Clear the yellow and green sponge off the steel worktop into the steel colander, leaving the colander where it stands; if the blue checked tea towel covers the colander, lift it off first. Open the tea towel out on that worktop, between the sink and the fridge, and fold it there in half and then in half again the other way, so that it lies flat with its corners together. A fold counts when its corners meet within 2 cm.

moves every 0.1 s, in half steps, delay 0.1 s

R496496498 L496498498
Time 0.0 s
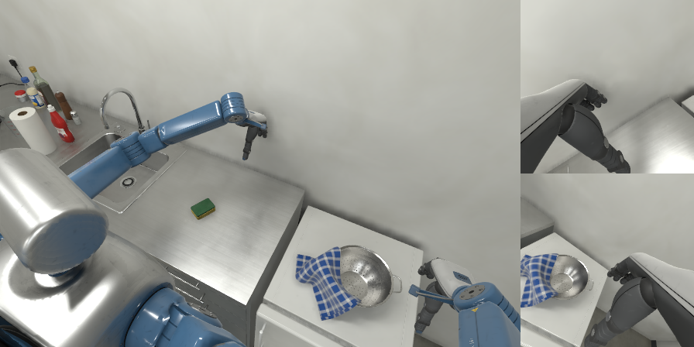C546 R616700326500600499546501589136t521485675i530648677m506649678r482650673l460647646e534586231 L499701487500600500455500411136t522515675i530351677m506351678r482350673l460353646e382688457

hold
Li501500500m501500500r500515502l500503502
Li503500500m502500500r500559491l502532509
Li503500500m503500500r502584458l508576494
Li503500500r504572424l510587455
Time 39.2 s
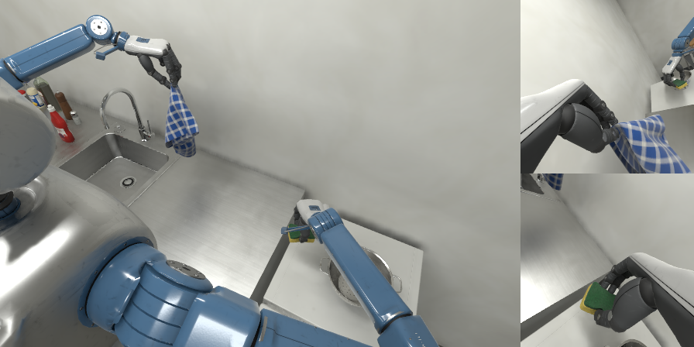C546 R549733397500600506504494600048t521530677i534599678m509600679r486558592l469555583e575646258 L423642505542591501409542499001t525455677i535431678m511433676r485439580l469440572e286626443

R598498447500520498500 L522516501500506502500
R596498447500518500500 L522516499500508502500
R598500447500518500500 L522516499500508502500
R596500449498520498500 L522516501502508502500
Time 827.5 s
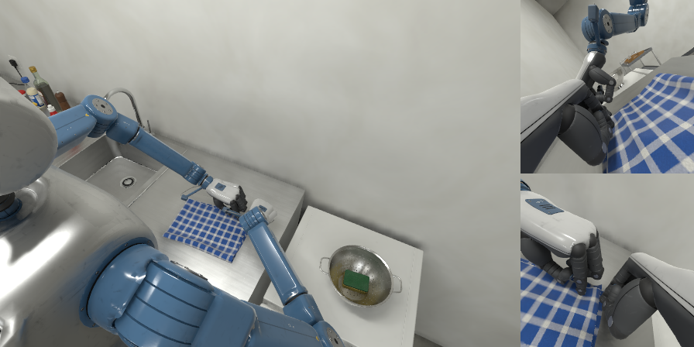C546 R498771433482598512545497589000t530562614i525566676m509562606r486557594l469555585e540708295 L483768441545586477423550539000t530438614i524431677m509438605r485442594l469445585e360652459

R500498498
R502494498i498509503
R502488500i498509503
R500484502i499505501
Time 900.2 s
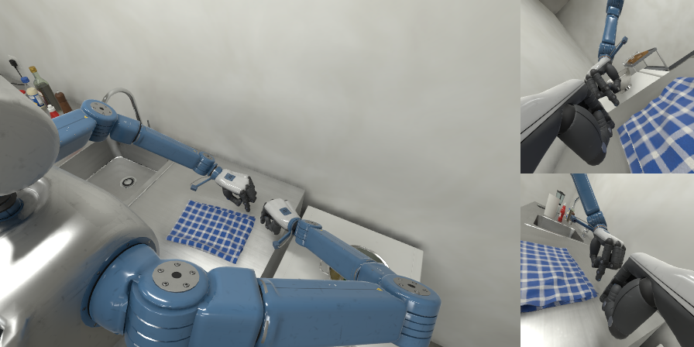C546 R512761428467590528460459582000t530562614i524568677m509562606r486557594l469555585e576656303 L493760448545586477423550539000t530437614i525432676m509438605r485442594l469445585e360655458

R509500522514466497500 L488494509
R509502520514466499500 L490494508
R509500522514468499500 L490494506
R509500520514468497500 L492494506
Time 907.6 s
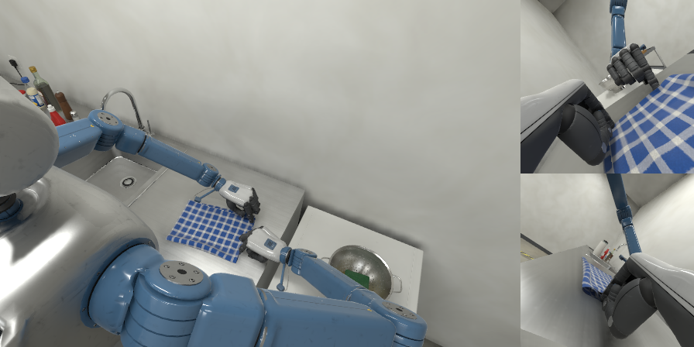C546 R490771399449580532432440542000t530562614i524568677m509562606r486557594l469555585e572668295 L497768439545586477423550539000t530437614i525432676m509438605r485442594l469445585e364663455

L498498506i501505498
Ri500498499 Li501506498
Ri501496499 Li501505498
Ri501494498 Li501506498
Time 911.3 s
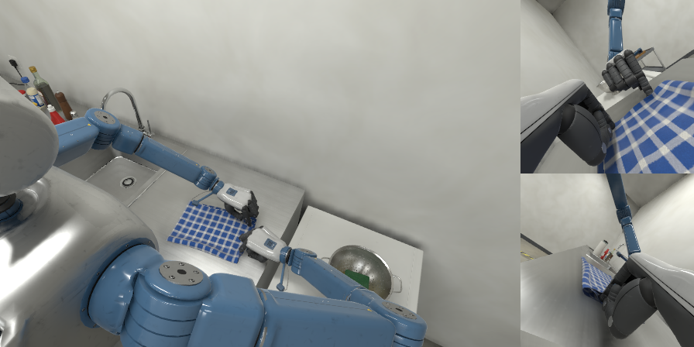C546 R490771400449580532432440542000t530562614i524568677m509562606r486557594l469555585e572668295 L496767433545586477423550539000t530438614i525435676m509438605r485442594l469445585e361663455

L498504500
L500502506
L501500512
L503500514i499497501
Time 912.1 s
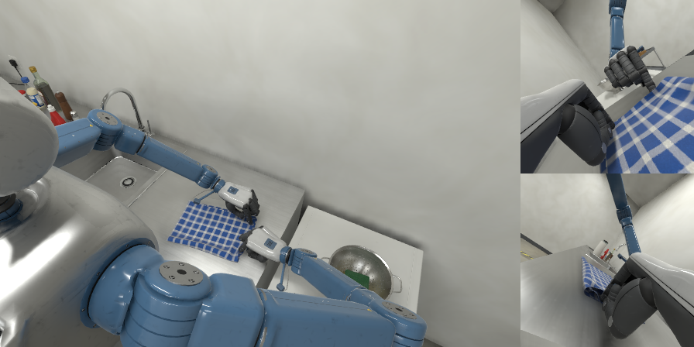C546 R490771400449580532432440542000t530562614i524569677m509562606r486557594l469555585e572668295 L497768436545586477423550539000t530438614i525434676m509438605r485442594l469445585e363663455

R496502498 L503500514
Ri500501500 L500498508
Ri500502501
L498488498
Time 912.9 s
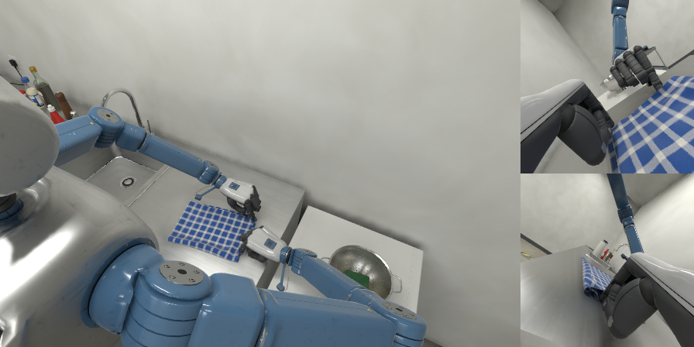C546 R490771400449580532432440542000t530562614i525568677m509562606r486557594l469555585e572668295 L498765440545586477423550539000t530437614i524429678m509438605r485442594l469445585e364660456

R496494498 Li500501500
R498490498 L498498498
R498490498i499500500
R498492498
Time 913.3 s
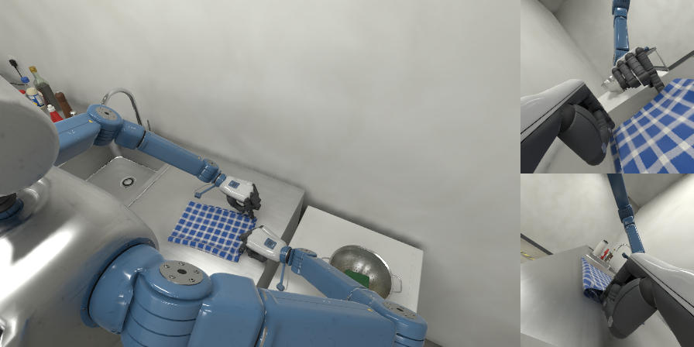C546 R490770400449580532432440542000t530562614i525568677m509562606r486557594l469555585e572668294 L498763440545586477423550539000t530437614i524433677m509438605r485442594l469445585e364659457

L496498498
hold
hold
R498500500 L496502490
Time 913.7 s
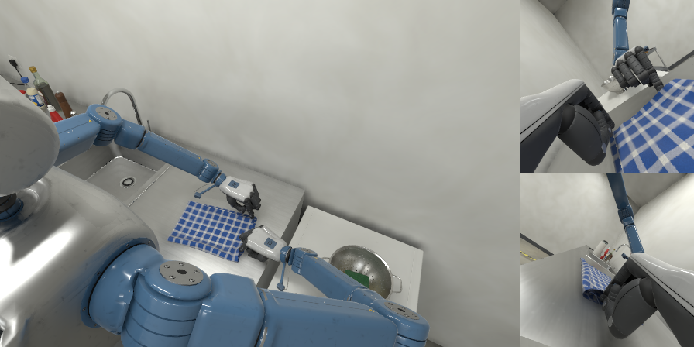C546 R490770399449580532432440542000t530562614i524568677m509562606r486557594l469555585e572667294 L498763440545586477423550539000t530437614i524432677m509438605r485442594l469445585e364659457

R498504500 L491506482
R496504498 L489510477
R496504498 L491508476
R496504500 L493510484
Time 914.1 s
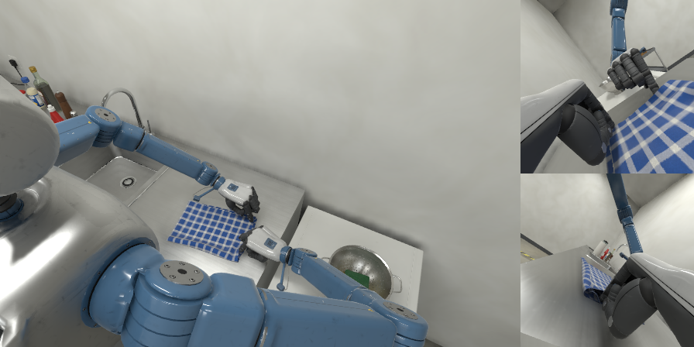C546 R490771399449580532432440542000t530562614i524568677m509562606r486557594l469555585e572668294 L497765436545586477423550539000t530437614i524432677m509438605r485442594l469445585e362660456

R498504500 L494512492
L496510496
R496502498 L498506498
Ri500499500 L498504500
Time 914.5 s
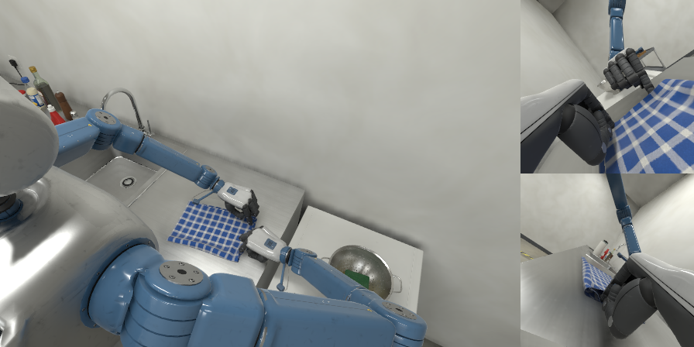C546 R490771400449580532432440542000t530562614i524569677m509562606r486557594l469555585e571668295 L496768435545586477423550539000t530437614i524432677m509438605r485442594l469445585e362663455

L498504500
L498500504
L500498510
Ri500498499 L503498512
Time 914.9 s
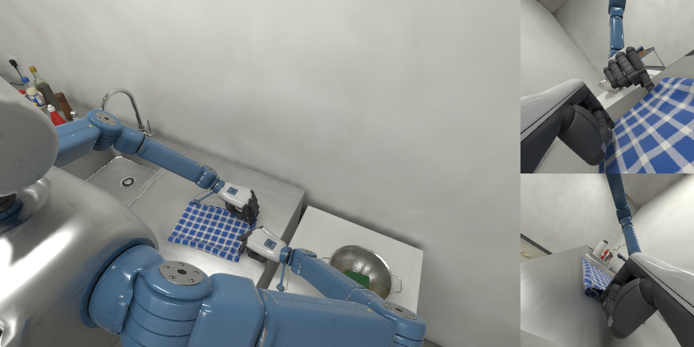C546 R489771400449580532432440542000t530562614i524569677m509562606r486557594l469555585e571668295 L496768436545586477423550539000t530437614i524432677m509438605r485442594l469445585e362663455

L503500512
L503498514
Ri501497499 L503498514
Ri501496499 L503498512
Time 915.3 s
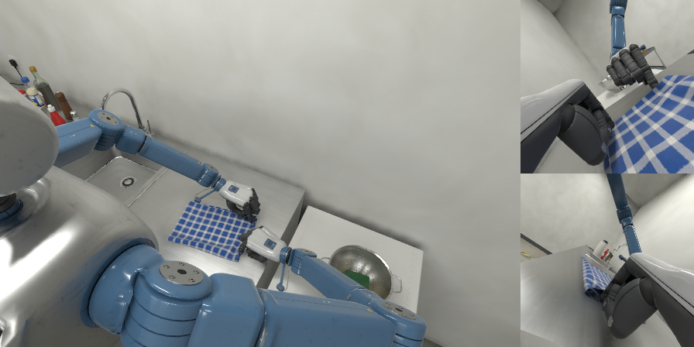C546 R489771400449580532432440542000t530562614i524569677m509562606r486557594l469555585e571669295 L498768439545586477423550539000t530437614i524432677m509438605r485442594l469445585e364663455

Ri501495499 L500500510
Ri500496499 L498498506
L498496502
L498488500
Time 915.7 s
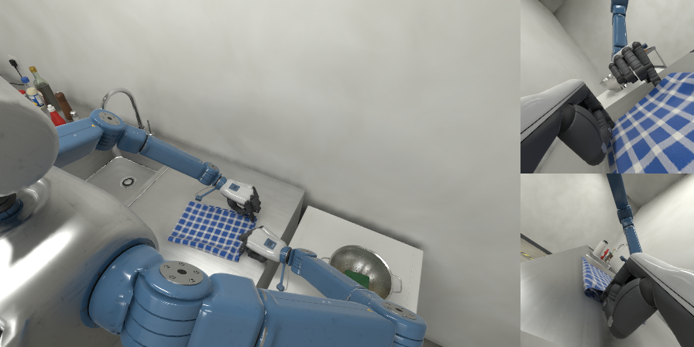C546 R489771400449580532432440542000t530562614i524568677m509562606r486557594l469555585e571669295 L498768440545586477423550539000t530437614i524432677m509438605r485442594l469445585e365663455

R498502498 L496478500
L496474498
R498500498 L496476498
R498496498 L498484498
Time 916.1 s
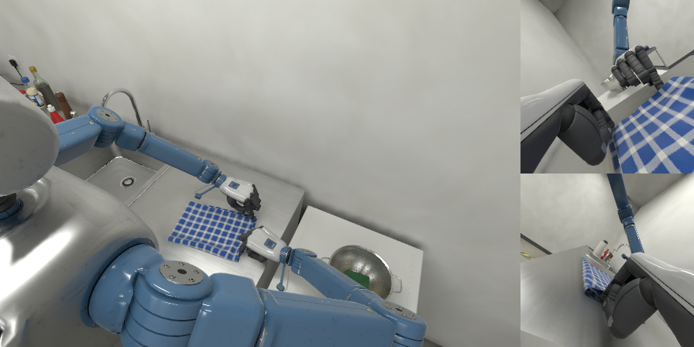C546 R489771400449580532432440542000t530562614i524568677m509562606r486557594l469555585e571669295 L498764441545586477423550539000t530437614i524432677m509438605r485442594l469445585e364661456

R500490498
R504490496
R508490494i500500499
R510492492i500502501
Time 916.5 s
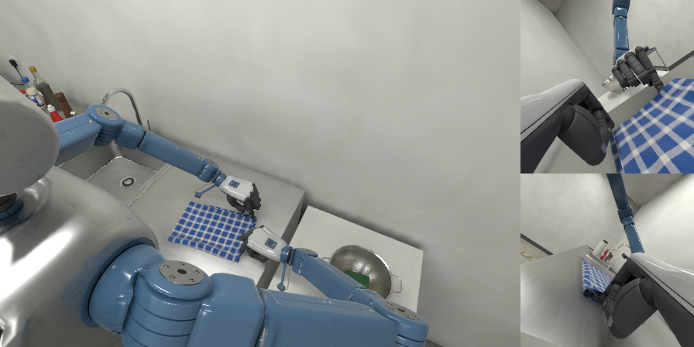C546 R491770399449580532432440542000t530562614i525565676m509562606r486557594l469555585e572667293 L498763441545586477423550539000t530437614i524432677m509438605r485442594l469445585e364659456

R512494491
R512496491i500499500
R512498491i499500500
Ri500501500
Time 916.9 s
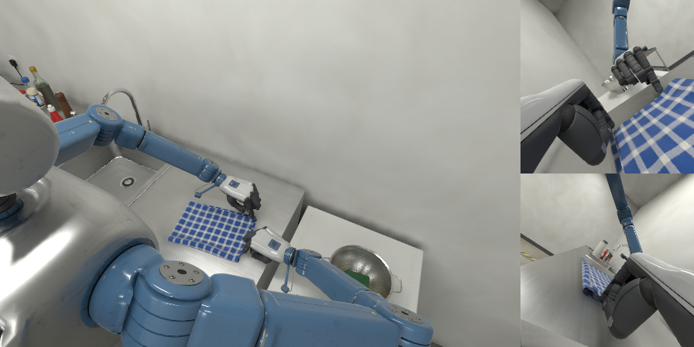C546 R494769397449580532432440542000t530562614i525566676m509562606r486557594l469555585e573666292 L498763441545586477423550539000t530437614i524432677m509438605r485442594l469445585e364659456

R500498498
hold
Ri500499500
R500496500i500498500
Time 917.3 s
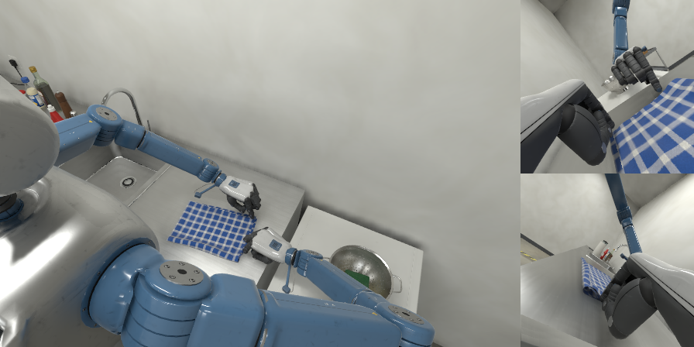C546 R494769397449580532432440542000t530562614i525568677m509562606r486557594l469555585e573666292 L498763441545586477423550539000t530437614i524432677m509438605r485442594l469445585e364659456

R510492510i500499500 L494494502
R521486521i500501500e503490526 L492492506
R528480533 L489492513
R532478543 L487492515
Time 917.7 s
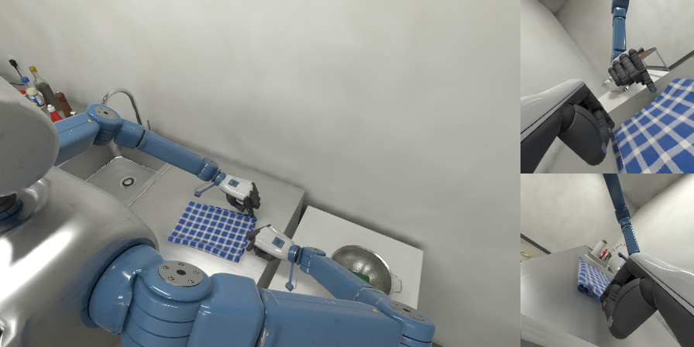C546 R498767400449580532432440542000t530562614i525566676m509562606r486557594l469555585e573664293 L497762442545586477423550539000t530437614i524432677m509438605r485442594l469445585e363659457

R533480555498500498500 L485492517
R531482561498500496500i499502501 L485490517
R529486565498500494500 L483490517
R527490567498500494500 L483490517
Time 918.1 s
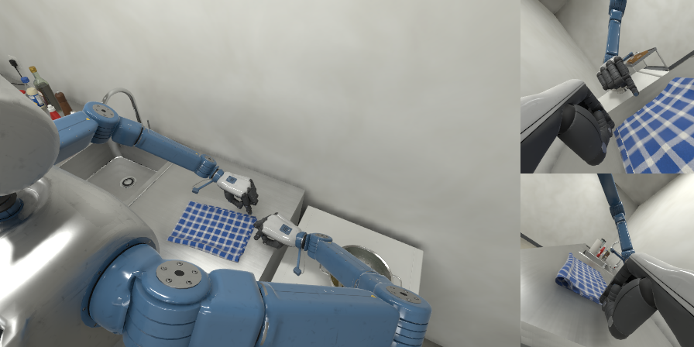C546 R505764412450581531432441543000t530562614i525566676m509562606r486557594l469555585e574662301 L495761445545586477423550539000t530437614i524432677m509438605r485442594l469445585e361657457

R525490569498500494500i500501501 L485490515
R525492569498500494500 L487490515
R525490569498500494500 L487490515
R525490563498502494500 L487492515
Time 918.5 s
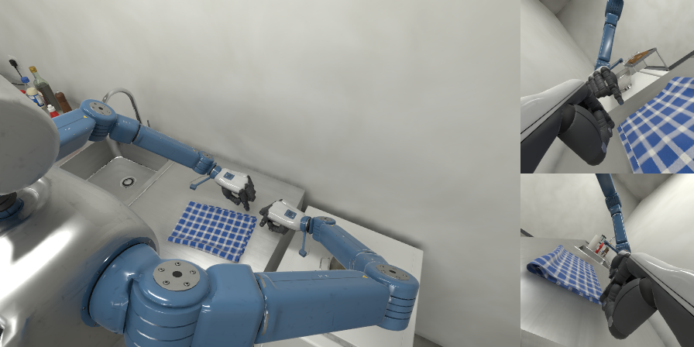C546 R511763427452583529429444543000t530562614i525567677m509562606r486557594l469555585e572662313 L492759449545586477423550539000t530437614i524432677m509438605r485442594l469445585e359655458

R518490551498502494500 L488494511
R512494533 L490494506
R505496516
R500498502
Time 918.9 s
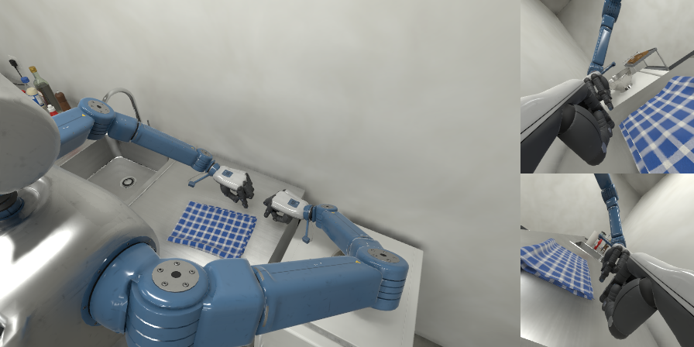C546 R516762437454584528428446545000t530562614i525567677m509562606r486557594l469555585e570661322 L490758452545586477423550539000t530437614i524432677m509438605r485442594l469445585e358654459

hold
hold
hold
hold
R489496482 L500500496
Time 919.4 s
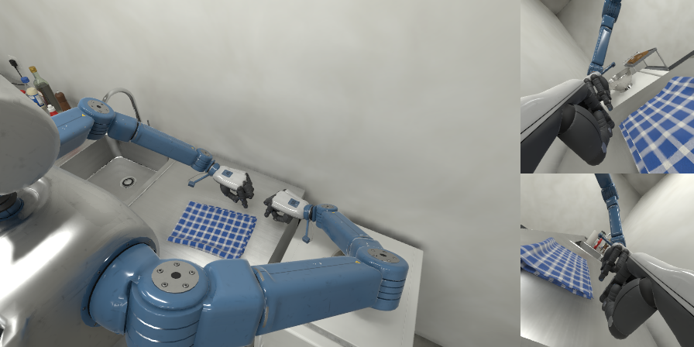C546 R516762437455585528428447545000t530562614i525567677m509562606r486557594l469555585e570661323 L490758451545586477423550539000t530437614i524432677m509438605r485442594l469445585e358654459

R480494463 L502500492
R471494443e512490467 L503500488
R465494432 L503498488
R462494426 L504500490
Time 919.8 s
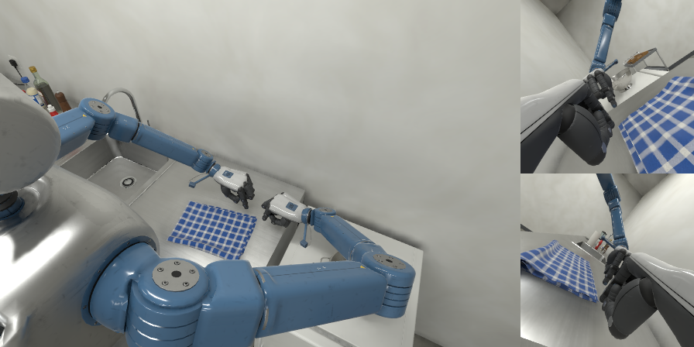C546 R513762431455585528428447545000t530562614i525567677m509562606r486557594l469555585e572659317 L491759450545586477423550539000t530437614i524432677m509438605r485442594l469445585e358655458

R462494426 L506502492
R465496438496504500500 L506502492
R470500453494512502500 L506500490
R479502469490522502500 L504500490
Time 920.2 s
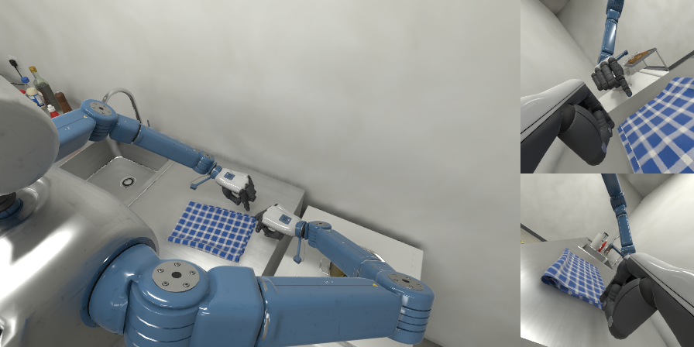C546 R505761416456585529429448546000t530562614i525567677m509562606r486557594l469555585e575657304 L493759448545586477423550539000t530437614i524432677m509438605r485442594l469445585e360655458

R485502481486530503500 L504500490
R489498488484534503500 L506500490
R489500488484534503500 L506500490
R490500490486534501500 L504500490
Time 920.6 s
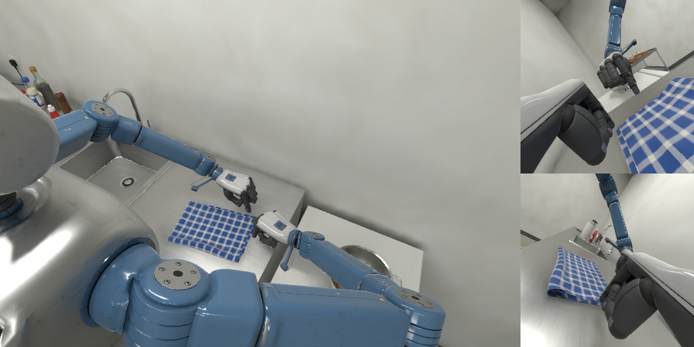C546 R502762411460587528441452565000t530562614i525567677m509562606r486557594l469555585e576656295 L494760446545586477423550539000t530437614i524432677m509438605r485442594l469445585e361656458

R487500489486534501500 L504500490
R488500491486534501500 L504500490
R487500489486534501500 L506500490
R490502490486536501500 L506502492
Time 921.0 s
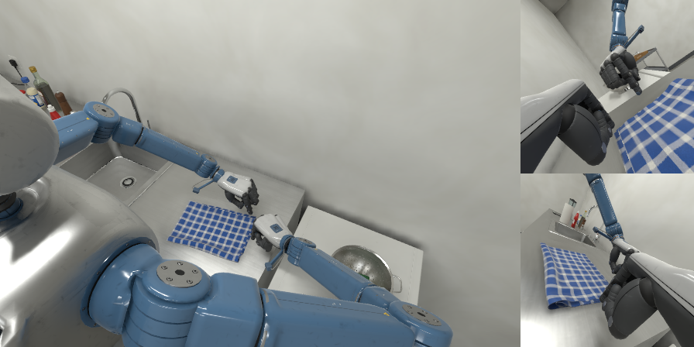C546 R501763409468591527462462584000t530562614i525567677m509562606r486557594l469555585e575659286 L496761444545586477423550539000t530437614i524432677m509438605r485442594l469445585e362657457

R490502490486536501500 L504502490
R488502491486534501500 L504500490
R488502493488534501500 L506500490
R488502493488536501500 L506500490
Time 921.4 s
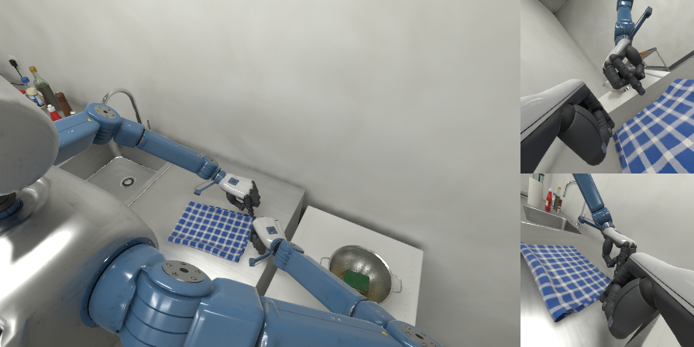C546 R500763407473593524483471594000t530562614i525567677m509562606r486557594l469555585e573664281 L497761442545586477423550539000t530437614i524432677m509438605r485442594l469445585e363658457

R488504493486536501500 L504500490
R488502493486534501500 L504500490
R486502493486534501500 L506502490
R486504493484534501500 L506502490
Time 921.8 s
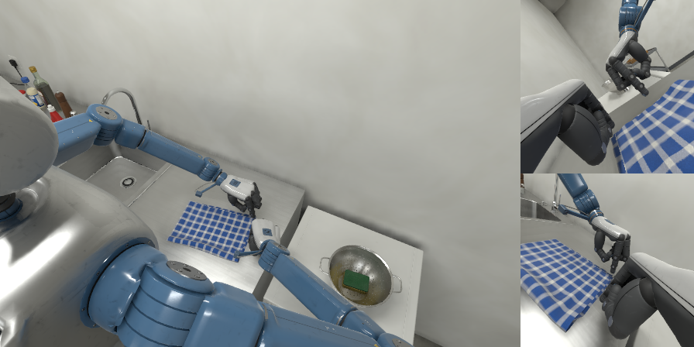C546 R498764405477595521509481598000t530562614i525567677m509562606r486557594l469555585e569672277 L499762441545586477423550539000t530437614i524432677m509438605r485442594l469445585e364659456

R488504493484534501500 L504500490
R488502495486532499500e485532529 L504500490
R488502495486530499500 L504500490e518498499
R490502496488524499500 L504500492e514500497
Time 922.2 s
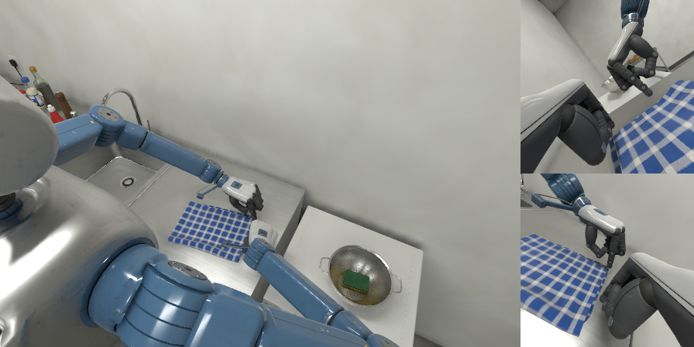C546 R496765403481597515533492594000t530562614i525567677m509562606r486557594l469555585e565679280 L501763438545586477423550539000t530437614i524432677m509438605r485442594l469445585e366660456

R492502496492516498500 L504498494e514502497
R494500498 Le510504498
hold
R498498500500500500500
